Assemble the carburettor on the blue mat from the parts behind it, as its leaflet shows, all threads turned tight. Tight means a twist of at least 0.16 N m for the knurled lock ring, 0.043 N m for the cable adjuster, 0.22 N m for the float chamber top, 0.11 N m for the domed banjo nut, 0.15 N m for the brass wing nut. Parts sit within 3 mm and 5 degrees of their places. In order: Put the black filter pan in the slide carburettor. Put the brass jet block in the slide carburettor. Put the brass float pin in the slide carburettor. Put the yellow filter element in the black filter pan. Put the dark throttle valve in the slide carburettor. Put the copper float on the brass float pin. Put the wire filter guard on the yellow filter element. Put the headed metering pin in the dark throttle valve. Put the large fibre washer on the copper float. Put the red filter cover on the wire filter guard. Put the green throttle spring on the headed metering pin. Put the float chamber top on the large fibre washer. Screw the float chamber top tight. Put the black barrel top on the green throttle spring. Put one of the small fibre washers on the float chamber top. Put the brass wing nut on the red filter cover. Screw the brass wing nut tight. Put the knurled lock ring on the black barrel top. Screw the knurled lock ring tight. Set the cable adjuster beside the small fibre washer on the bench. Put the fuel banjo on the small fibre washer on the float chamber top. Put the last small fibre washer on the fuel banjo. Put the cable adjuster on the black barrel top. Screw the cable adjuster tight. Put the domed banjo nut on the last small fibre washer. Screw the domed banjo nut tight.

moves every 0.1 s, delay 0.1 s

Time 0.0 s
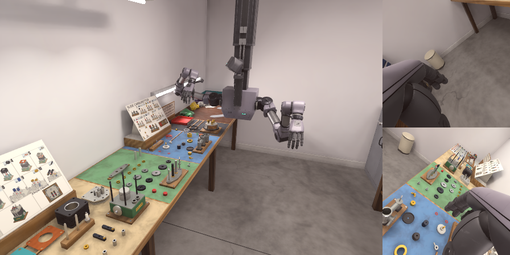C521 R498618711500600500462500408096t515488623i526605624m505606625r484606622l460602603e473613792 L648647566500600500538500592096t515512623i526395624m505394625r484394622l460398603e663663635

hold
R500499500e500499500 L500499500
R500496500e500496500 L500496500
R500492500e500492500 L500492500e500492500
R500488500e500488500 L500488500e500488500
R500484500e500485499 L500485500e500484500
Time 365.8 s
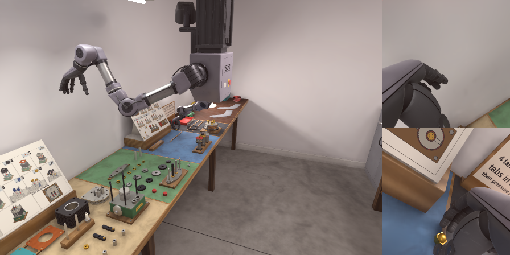C521 R465701767500600500415501553028t515526624i522568625m505569625r489540566l473537559e527616696 L352567549500600500592500462096t515512623i526395624m505394625r484394622l460398603e421584534

R500501500
hold
Rt500501500m500499500
Rt500504500i500496500m500496500
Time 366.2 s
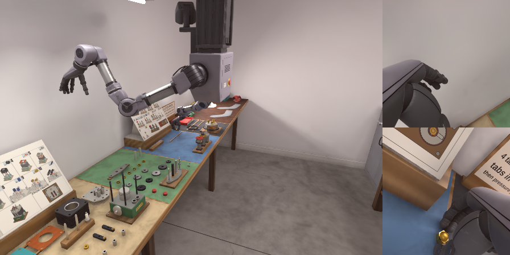C521 R465701767500600500415500553027t515526624i522568625m505569625r489540566l473537559e526616696 L352567549500600500592500462096t515512623i526395624m505394625r484394622l460398603e421583534

hold
Rt500504500m500495500
Rt500504500i500496500m500495500
Rm500495500
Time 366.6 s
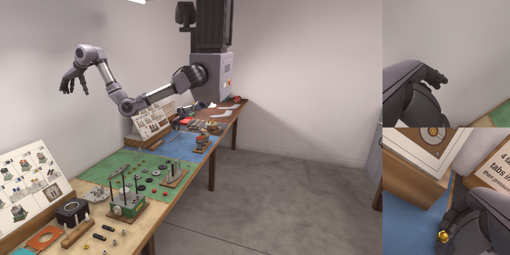C521 R465701767500600500415500553018t515531624i522564625m505563625r489540566l473537559e526616696 L352567549500600500592500462096t515512623i526395624m505394625r484394622l460398603e421583534

Rt500503500i500496500m500495500
Rt500504500i500496500m500495500
Rt500499500i500498500m500499500
Rt500504499m500499499
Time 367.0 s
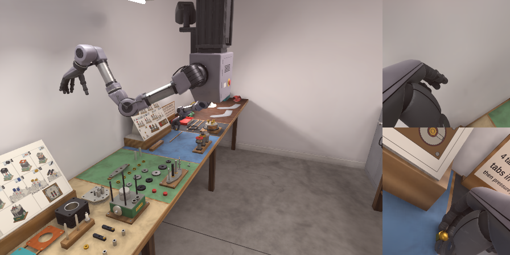C521 R465701767500600500415500553013t515531625i522561625m505559626r489540566l473537559e526616696 L352567549500600500592500462096t515512623i526395624m505394625r484394622l460398603e421583534

Rt501509497i500498499m500497498r500500498l500500498
Rt501513496i500496498m500496497r500500497
Rt501511497l500500497
Ri500494498m500495498r500500497
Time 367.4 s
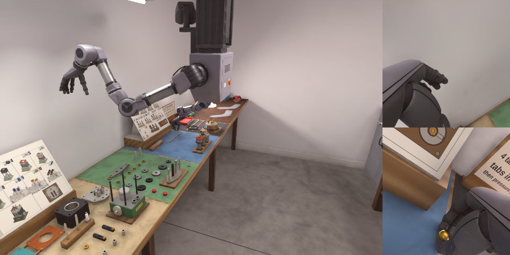C521 R465701767501600500415500553011t515534624i522561625m505559624r489540563l473537557e526616696 L352567549500600500592500462096t515512623i526395624m505394625r484394622l460398603e421584534

Rr500500497l500500498
Rl500500498
Rr500500497l500500498
R500499500
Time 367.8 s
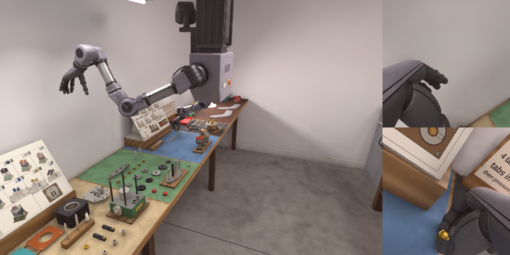C521 R465701767500600500415500553011t515534624i522561625m505559625r489540560l473537555e526616696 L352567549500600500592500462096t515512623i526395624m505394625r484394622l460398603e421583534

R500492500r500501497l500501498
R500483501
R500467501
R500453500r500501499l500501498
